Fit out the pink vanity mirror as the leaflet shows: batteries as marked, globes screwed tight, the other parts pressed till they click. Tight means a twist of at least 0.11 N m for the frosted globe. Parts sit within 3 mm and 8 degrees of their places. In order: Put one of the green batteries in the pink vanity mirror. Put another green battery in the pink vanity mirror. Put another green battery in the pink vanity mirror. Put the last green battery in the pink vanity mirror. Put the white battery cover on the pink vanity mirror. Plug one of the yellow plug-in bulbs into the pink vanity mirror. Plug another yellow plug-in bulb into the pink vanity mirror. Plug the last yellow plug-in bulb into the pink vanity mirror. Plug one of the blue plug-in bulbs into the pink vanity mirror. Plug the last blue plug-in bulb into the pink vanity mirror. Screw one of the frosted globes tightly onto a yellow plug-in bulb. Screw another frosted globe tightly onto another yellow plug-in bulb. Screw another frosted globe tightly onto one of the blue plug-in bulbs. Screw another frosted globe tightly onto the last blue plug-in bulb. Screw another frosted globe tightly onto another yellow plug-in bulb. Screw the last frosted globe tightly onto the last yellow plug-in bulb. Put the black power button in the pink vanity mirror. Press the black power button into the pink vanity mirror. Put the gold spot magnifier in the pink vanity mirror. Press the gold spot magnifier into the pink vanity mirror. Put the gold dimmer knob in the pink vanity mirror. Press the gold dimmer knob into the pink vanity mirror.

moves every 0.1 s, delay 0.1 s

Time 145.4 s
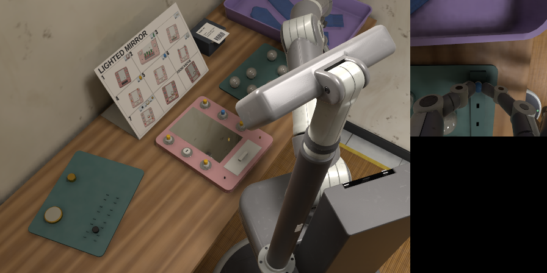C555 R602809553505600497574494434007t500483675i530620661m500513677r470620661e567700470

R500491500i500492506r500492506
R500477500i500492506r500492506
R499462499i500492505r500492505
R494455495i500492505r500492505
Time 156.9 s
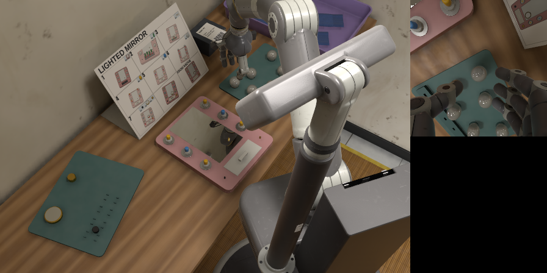C555 R531794533500600500467500594052t500461676i530536678m500537678r470537678e554673452

R500526500
R500520499
R500515499t500502500i500499500m500499500r500498500
R500510500t500510500i500490500m500491500r500490500
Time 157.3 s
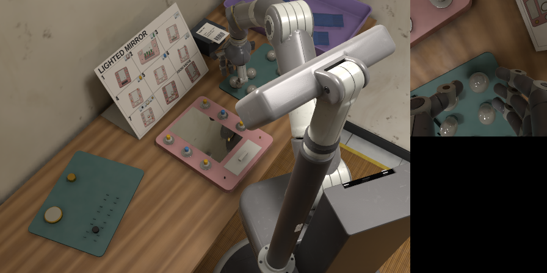C555 R531805533500600500467500594052t500461676i530536678m500537678r470537678e553678456

R500506500t500512500i500488500m500489500r500488500
Rt500512500i500488500m500489500r500488500
Rt500503499i500499500m500499500r500499500
Rt500504498i500501499m500499499r500501499
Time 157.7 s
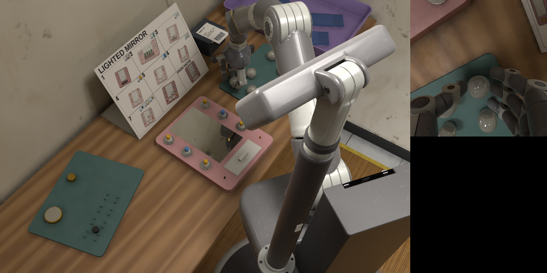C555 R531808533500600500467500594036t500470676i530526678m500529678r470526678e553680457

Rt500505497i500502499m500497498r500501499
Rt500505498
Rt500505499i500498500m500493499r500498500
R500498500r500498500
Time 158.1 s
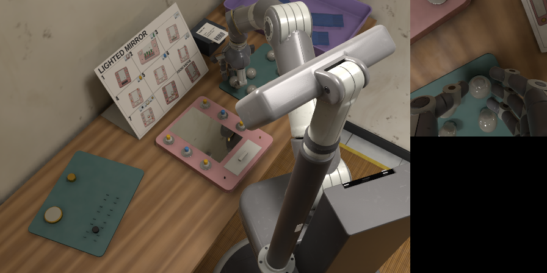C555 R531808533500600500467500594036t500472675i530526677m500531678r470526677e553680457

R500495500
R500482500
R500465500i500499500r500499500
R499455499500496500500
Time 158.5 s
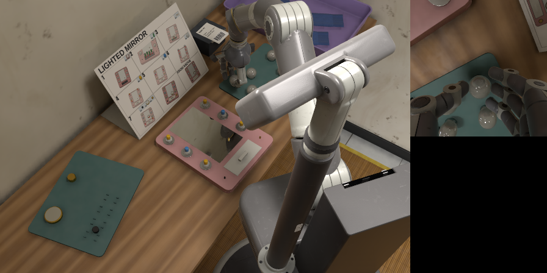C555 R531805533500600500467500594036t500472675i530525677m500531678r470524677e553678456

R498455497500491499500
R494470494500482499500
R490488491500472500500
R487499488499463500500
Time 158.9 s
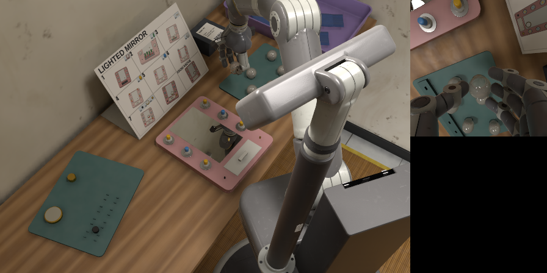C555 R529787531500600501453499588036t500472675i530524677m500531678r470524677e555669449

R485500487499456500500
R484500485500453500500
R484500485500452500500
R484500484499452500500
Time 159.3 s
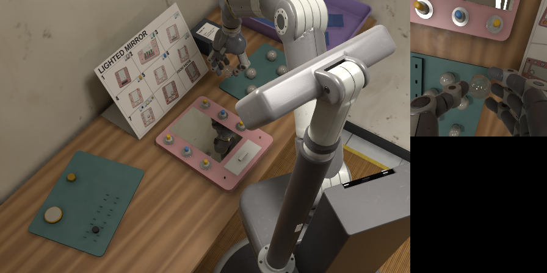C555 R523787526500600501409499542036t500472675i530524677m500531678r470524677e558667448

R484500485500453500500
R484500485500452500500m500492498
R484500485500452500500
R484500485500452500500
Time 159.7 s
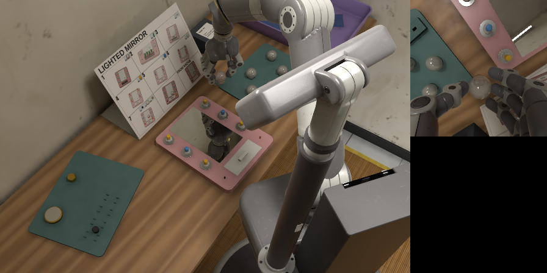C555 R515787518500600500408500461036t500472675i530524677m500531678r470524677e561666447

R484500485500452500500
R484500485499453500500
R484500485499453500500
R485500487500457500500
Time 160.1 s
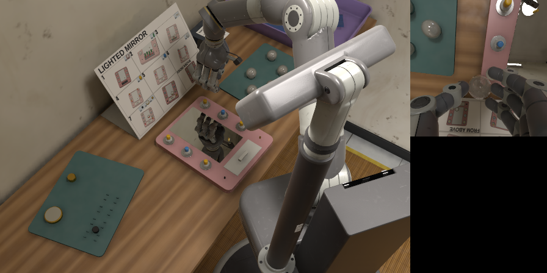C555 R508787511500600500458500409036t500472675i530524677m500531678r470524677e563666448

R487500488500463500500
R491500490500472500500
R494500494500482501500
R497500497499491501500
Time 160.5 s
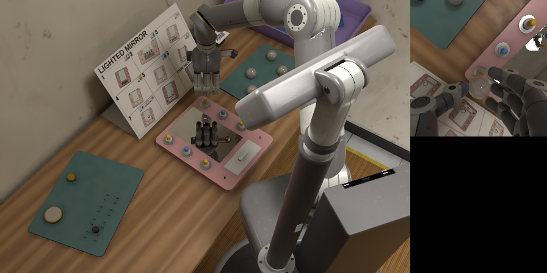C555 R503787507500600500505500400036t500472675i530524677m500531678r470524677e564667448

R499500499499497500500
hold
hold
R500504500501500500500
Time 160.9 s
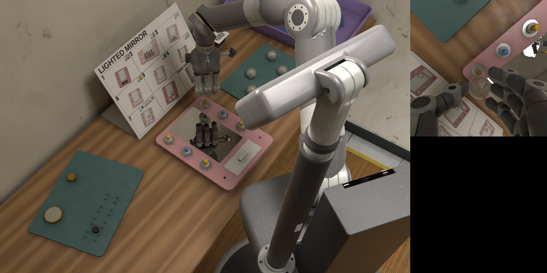C555 R502787506500600499514499401036t500472675i530524677m500531678r470524677e564667449

R500510500t500507499i500499500m500490498r500498500
R500516499i500498500
R500520500
R500520500501500500500t500508498i500498500m500489497r500498500
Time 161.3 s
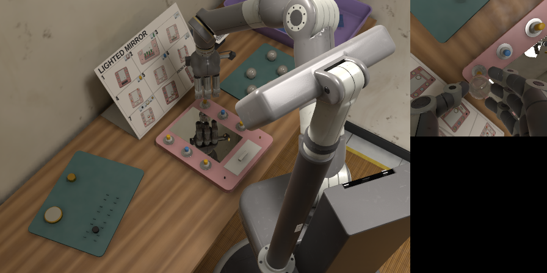C555 R502791506500600500514500401035t500472676i530523677m500530678r470522677e564668450

R500517500m500488497
R500514499t500508498i500498500
R500512500
R500509500
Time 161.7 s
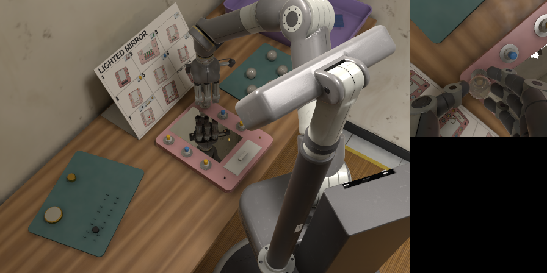C555 R502799506500600501514501401035t500472676i530521677m500531678r470521677e562672453

R500506500
R500505500
R501504500500501500500
R501502500500511500500
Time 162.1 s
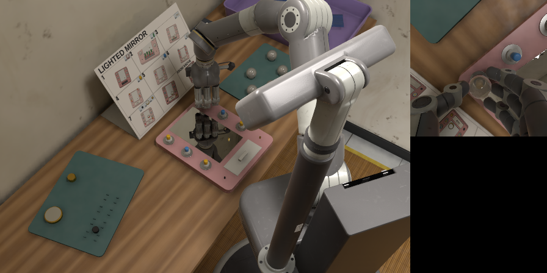C555 R502802506500600501514501401035t500473676i530520677m500531678r470521677e562673454

R501501500500523500500
R501501500500537500500
R501501500500548500500
R502501500500554500500
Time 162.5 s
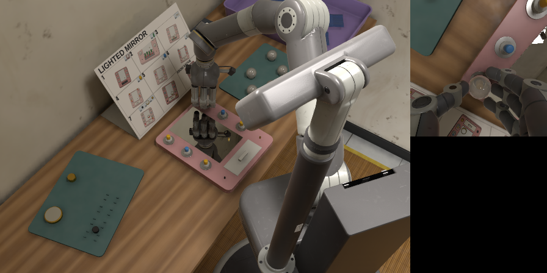C555 R502803506500600501480501402035t500472676i530520677m500530678r470521677e559672453

R502501499500555500500
R501501499500554500500
R501501499500554500500
R501501499500555500500
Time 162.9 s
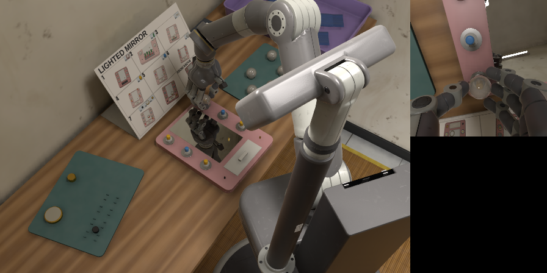C555 R503803506500600500415500448035t500472676i530520677m500530678r470521677e553670449

R501501499500556499500
R500501499500556499500
R499501499500556500500
R500501499500557500500
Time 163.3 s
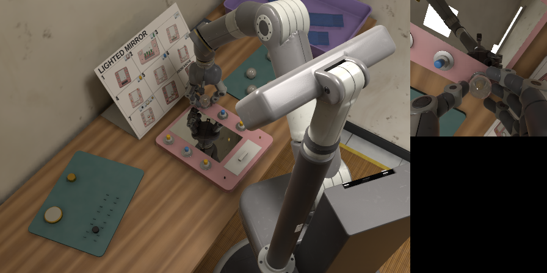C555 R503803505501600500404501529035t500472676i530520677m500530678r470521677e546669445

R499501499500557500500
R499501500500557500500
R499501500500556500500
R499501500500556500500
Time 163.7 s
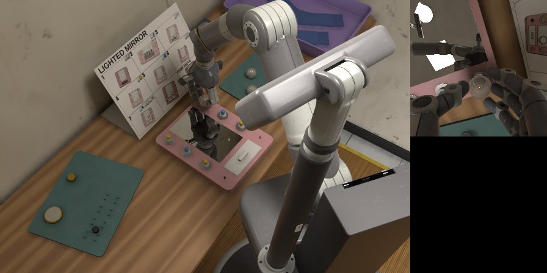C555 R502803505500600500471500596035t500472676i530520677m500530678r470521677e537668440

R499501500500557500500
R499501501500556500500
R500501501500556500500
R500501501500556500500
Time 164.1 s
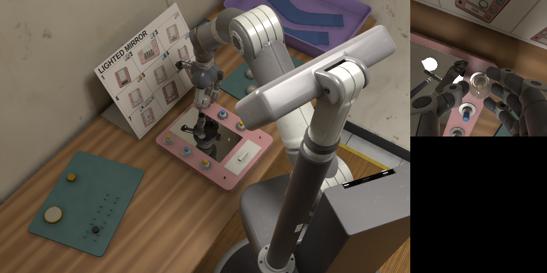C555 R502803505500600500545500589035t500472676i530520677m500530678r470521677e530669437

R500501501500556500500
R500501501500556500500
R500501501500557500500e483507491
R501501501500557500500
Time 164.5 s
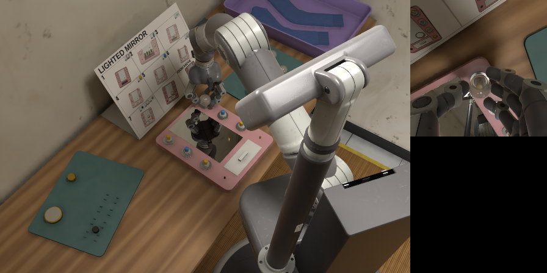C555 R502803505499600500597501524035t500472676i530520677m500530678r470521677e522671432

R501501501500556500500
R501501501500556500500
R501501500500556500500
R501501500500556500500
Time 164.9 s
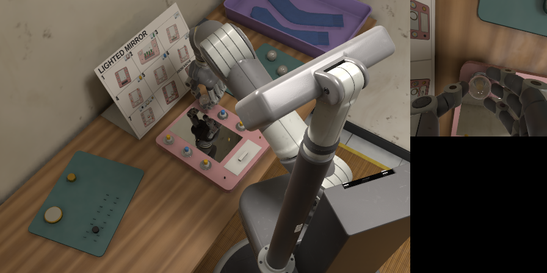C555 R502803506499600500581501441035t500472676i530520677m500530678r470521677e514675427

R502501500500556500500
R501501500500547500500
R501501500500534500500
R501501500500520500500
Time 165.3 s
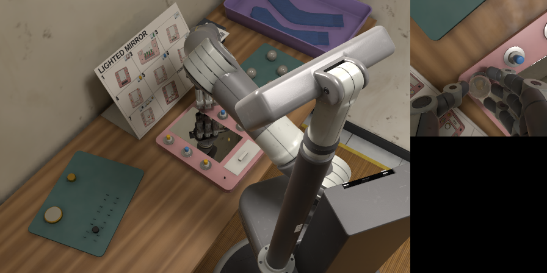C555 R502803506500600501513501401035t500472676i530520677m500530678r470521677e505681423

hold
hold
Rr500499500
R500500500t500504499m500495499
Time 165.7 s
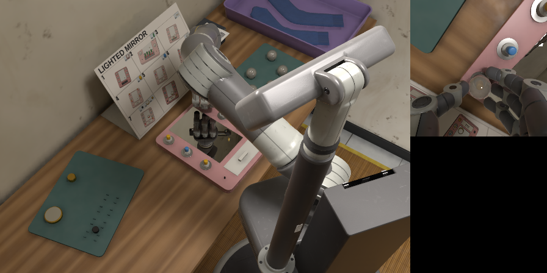C555 R502803506500600501495501400035t500472676i530520677m500530678r470520677e503682422

Rt500499500m500501500r500501500
R500499500t500498500i500502500m500502500r500503500
Rt500497500i500504500m500503500r500504500
R500499500500498499500t500496500i500505500m500504500r500505500
R500499500500489499500t500494500i500510501m500506500r500510501
R500500500499477500500i500509501m500503500r500509501
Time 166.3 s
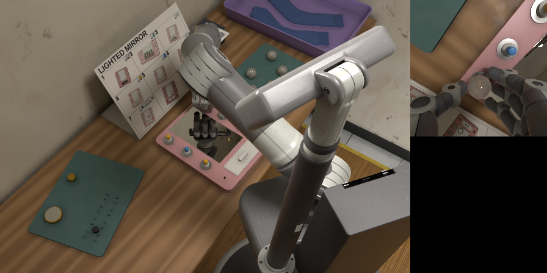C555 R502803506500600501496501400041t500469676i530523677m500534678r470524677e503682421

R500501500499462500500i500508501m500499500r500507501
R500500500500450500500
R499500499500445500500m500497500r500502500
R499500499500444500500
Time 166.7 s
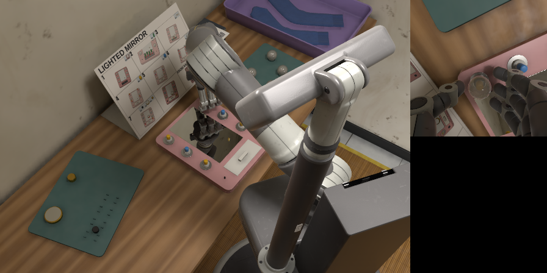C555 R502803506501600500549500413048t500464676i530532678m500535678r470532678e509678425

R499500500500444500500
R500499499500444500500
R500499499500444501500
R500500499500444501500
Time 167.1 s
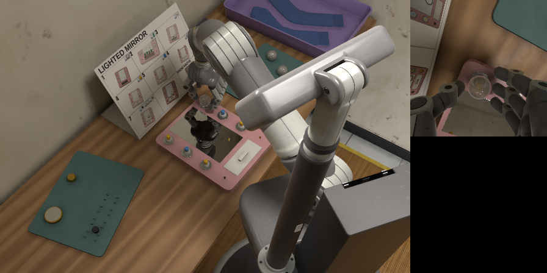C555 R502803506501600501598499482046t500464676i530533678m500534678r470533678e517673429

R500500499500444500500
R500500498500444500500
R501500499500444500500
R502500499499444500500
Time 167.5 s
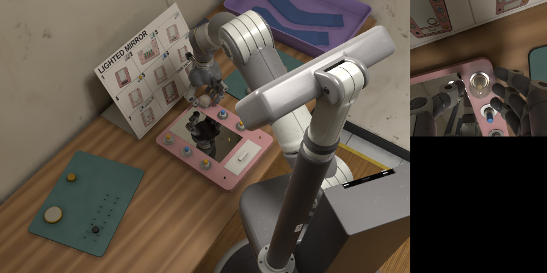C555 R502803505500600501577500563046t500464676i530533678m500534678r470533678e527669434

R501500499499444500500
R501500500500444500500
R501500500500444500500
R501500500499445500500
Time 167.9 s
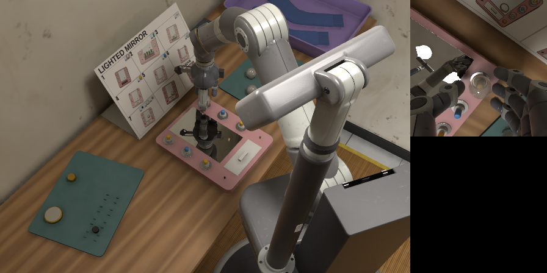C555 R502803505500600500501500600046t500464676i530533678m500534678r470533678e535668439

R501500500499445500500
R501500500500444500500
R501500501500444500500
R501500501500444500500
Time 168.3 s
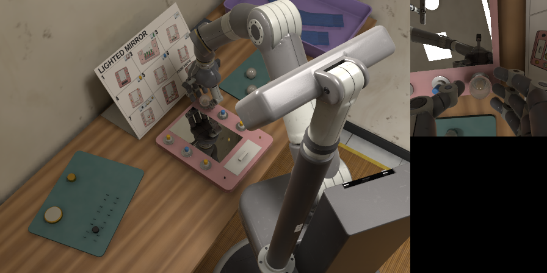C555 R503803505500600500425500566046t500464676i530533678m500534678r470533678e543668443

R501500501499444500500
R501500501499444500500
R500500502500445500500
R500501501500446500500
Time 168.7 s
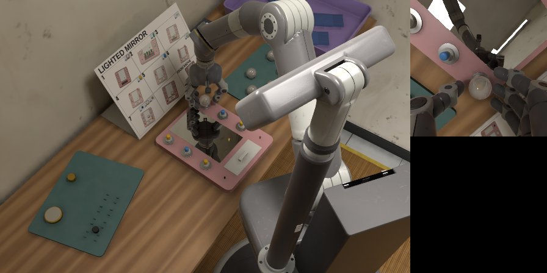C555 R503803505500600499401500486046t500464676i530533678m500534678r470533678e551670448

R500500501500447500500
R499500501500447500500
R499500500500447500500
R499501500500447500500
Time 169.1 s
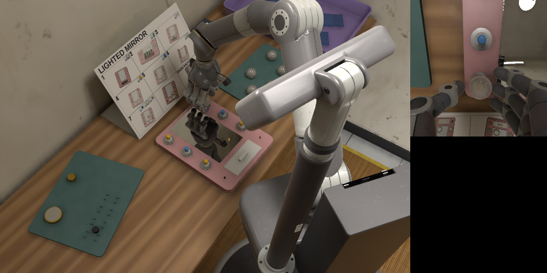C555 R503803506501600500444500417046t500464676i530533678m500534678r470533678e557672452

R499500501500455500500
R500500500500467500500t500503500i500498500m500498500r500498500
R500501500500481500500t500511500i500490500m500489500r500490500
Rt500504499i500499500m500498500r500499500
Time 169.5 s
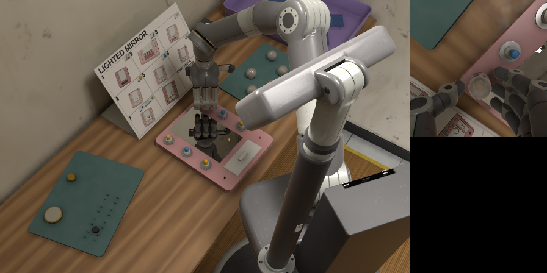C555 R502803506501600500512500401044t500465676i530532678m500533678r470533678e562675455

R500500500500499500500t500508498i500496499m500496499r500497499
Rt500510496i500497498m500494497r500497498
Rt500512496i500494498m500492498r500494498
R500500500
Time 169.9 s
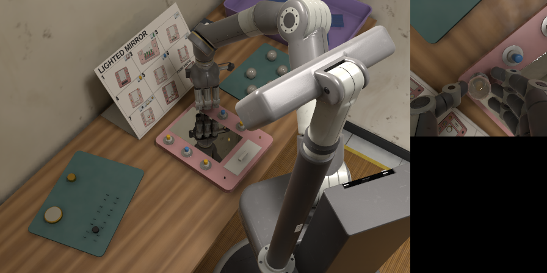C555 R502804506501600500515500401036t500471675i530528677m500530678r470528677e562675455

Rt500511497i500496500m500490498r500496500
R500499499500509501500r500497500
R500499499500520501500t500511497i500498500m500489498
R500499499500533501500t500511497i500498500m500488498r500498500
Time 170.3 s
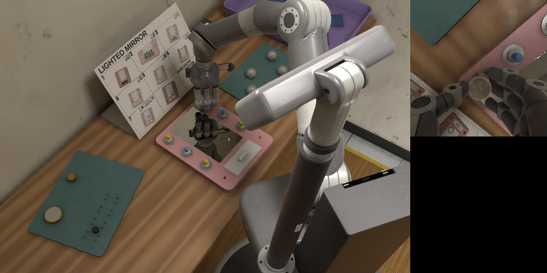C555 R502804506500600500509500400035t500473675i530522676m500531678r470523676e562675455

R500499499500544501500t500512497
R500499498500550500500i500498500r500498500
R500499498500553500500m500487497
R500499498500554500500t500512496
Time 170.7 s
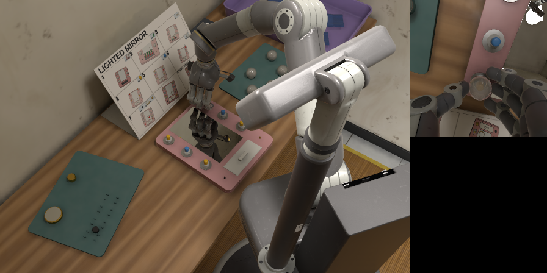C555 R503804506500600500450500414035t500473676i530521676m500531679r470521676e558672452

R500499498500553500500
R499499498500553500500
R499499498500554500500
R499499499500554500500
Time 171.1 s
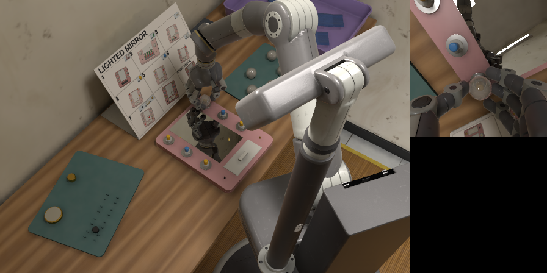C555 R503804505499600500401499489034t500473676i530520676m500531679r470520676e550669447

R499499499500555499500
R499499499500556499500
R499499499500556500500
R499499500501556500500
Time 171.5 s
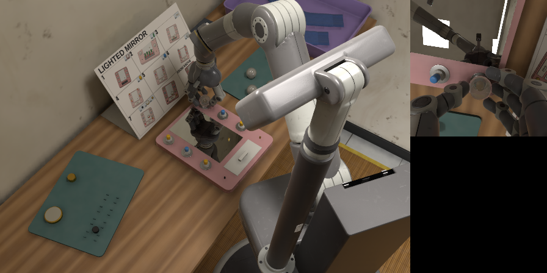C555 R503804505500600500420500559034t500473676i530520676m500531679r470520676e544668444

R499499500500556499500
R499499500500556500500
R500500501500556500500
R500499501500556500500
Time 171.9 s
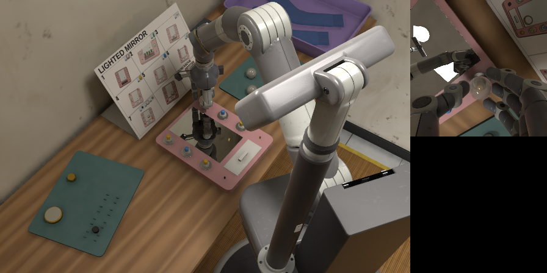C555 R502804505500600500493500600034t500473675i530520676m500531679r470520676e536668439

R500499501500556500500
R500499501500556500500
R501499501500556499500i500499500m500485497r500499500
R501500501500556499500
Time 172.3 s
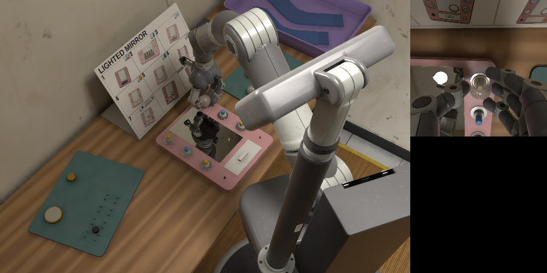C555 R502804505500600500572500570034t500473676i530520676m500531679r470520676e527670435

R501500501500556500500
R501500500500556500500
R502500500500556500500
R501500500500556500500
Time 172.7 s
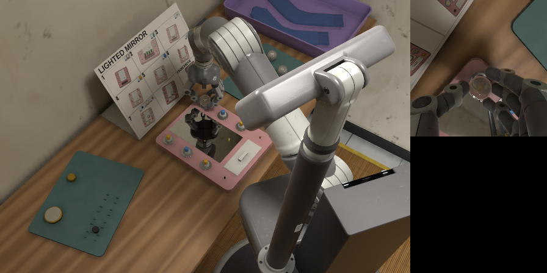C555 R502804506500600500600500491034t500473676i530519676m500531679r470519676e518673431

R501500499500556500500
R501500499500557500500
R501500499500556500500
R501500499500552500500e484510491
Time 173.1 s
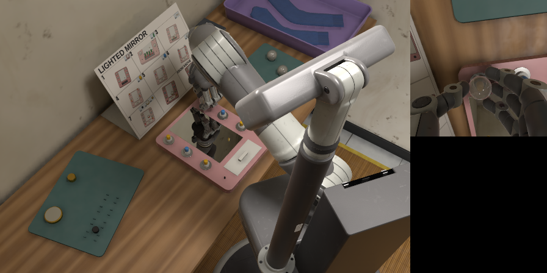C555 R502804506500600499557500418034t500473676i530519676m500531679r470519676e509678426

R501499499500541500500
R501499499500527500500
R502500499500514500500
hold
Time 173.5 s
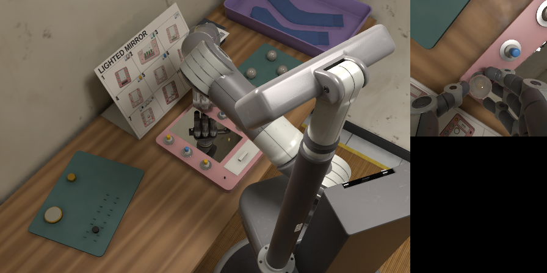C555 R502804506500600499499499400035t500473676i530519676m500531680r470519676e504682423

hold
R504500499t500508498m500490497
R504499499t500502500m500498500
Rt500499500i500501500m500501500r500501500
Rt500498500i500503500m500502500r500503500
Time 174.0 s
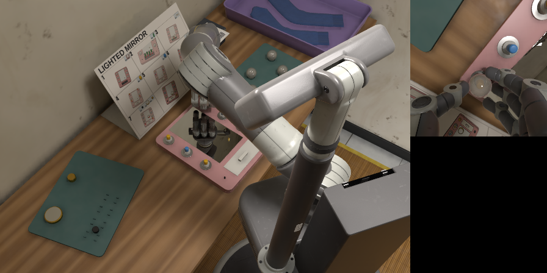C555 R502804506499600500495500400037t500472676i530519676m500532680r470519676e503682422

R503500499t500497499i500504500m500503499r500504500
Rt500495499i500508500m500505499r500508500
Rt500492499i500511501m500504499r500511501
Rt500494500i500510501m500500499r500510501
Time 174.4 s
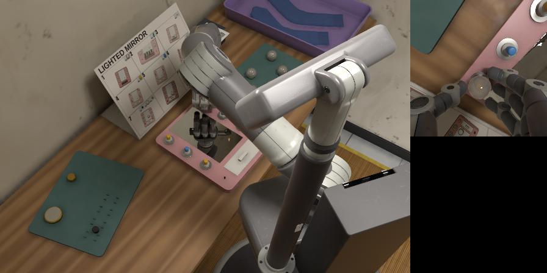C555 R502803506500600499494499400045t500468675i530524676m500536679r470524676e503682422

R499500500t500497500i500507501r500507501
Ri500504501r500504501
R500497499m500498500
R501493499
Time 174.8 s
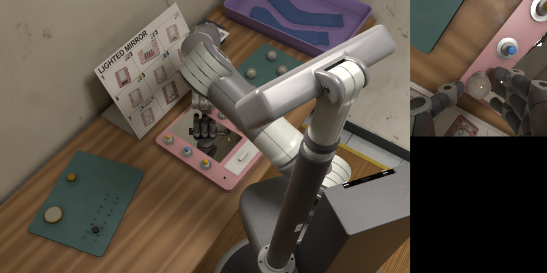C555 R502803506500600499495499400048t500464675i530533678m500535678r470533678e503682422

R500482500
R500473501500499500500t500498500i500503500m500502499r500503500
R505469505500494500500
R511471510500488500500m500502500
